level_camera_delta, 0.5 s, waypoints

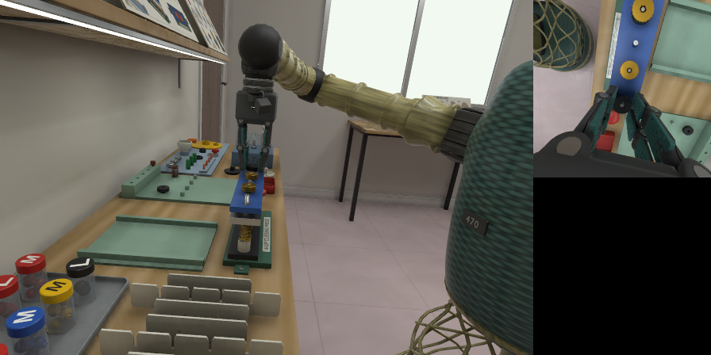R -16 178 680, 0 100 0, -99 0 11, 27. Base. Camera 315, 2 30 95, 100 -7 0

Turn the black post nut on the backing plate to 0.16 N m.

R500499499500501500510 B500500500
